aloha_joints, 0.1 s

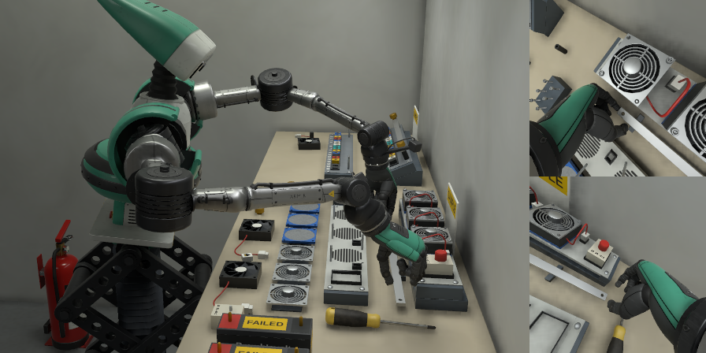R joints 123 87 -118 105 77 -50 35, 530 -421 933, 4 14 -99, 98 -18 1, 18, tips 15 24 124, 15 69 125, 7 44 74, -10 40 66, -22 39 59. L joints 109 10 -112 66 97 -73 116, 600 -9 891, -14 -47 -87, -48 -74 47, 17, tips 15 -24 125, 14 -69 125, 6 -43 74, -10 -40 66, -22 -40 59. Torso joints 223. Base. Camera 194 -1532 1509, 6 95 -31, 100 -7 -1
[1.899, 0.174, -1.963, 1.146, 1.695, -1.275, 2.019, 0.18, 0.015, -0.024, 0.125, 0.014, -0.069, 0.125, 0.006, -0.043, 0.074, -0.010, -0.040, 0.066, -0.022, -0.040, 0.059, 2.151, 1.523, -2.062, 1.824, 1.341, -0.870, 0.618, 0.18, 0.015, 0.024, 0.124, 0.015, 0.069, 0.125, 0.007, 0.044, 0.074, -0.010, 0.040, 0.066, -0.022, 0.039, 0.059, 0.223, 0.000, 0.000, 0.000]

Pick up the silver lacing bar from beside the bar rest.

[1.895, 0.133, -1.969, 1.120, 1.707, -1.273, 2.032, 0.18, 0.015, -0.024, 0.125, 0.014, -0.068, 0.125, 0.006, -0.044, 0.075, -0.010, -0.041, 0.066, -0.022, -0.040, 0.059, 2.146, 1.520, -2.066, 1.822, 1.339, -0.862, 0.619, 0.18, 0.015, 0.024, 0.125, 0.015, 0.070, 0.125, 0.006, 0.043, 0.074, -0.010, 0.040, 0.066, -0.021, 0.039, 0.059, 0.225, 0.000, 0.000, 0.000]
